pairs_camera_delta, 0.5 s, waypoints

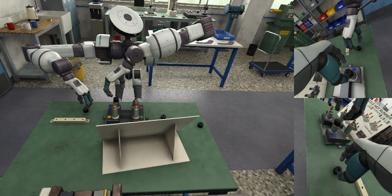R -391 33 1028, -6 81 59, 81 39 -45, 39, tips 21 29 153, 34 88 155, 9 88 154. L -187 -37 972, -6 80 59, 86 -26 45, 39, tips 22 -28 153, 33 -88 155, 9 -88 154. Base. Camera 717, 6 -81 -58

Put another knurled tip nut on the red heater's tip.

R: position x=+1 y=+1 z=+0 rotation rx=+0.0 ry=-0.1 rz=+0.1 grip=+1 thumb thumb_x=+0 thumb_y=+0 thumb_z=+0 index index_x=+0 index_y=+0 index_z=+0 middle middle_x=+0 middle_y=+0 middle_z=+0 | L: position x=+51 y=-13 z=-17 rotation rx=+0.6 ry=-13.7 rz=-9.6 thumb thumb_x=+0 thumb_y=-1 thumb_z=+0 middle middle_x=+0 middle_y=+0 middle_z=-1 | base forward=+0 left=+0 turn_left=+0.0
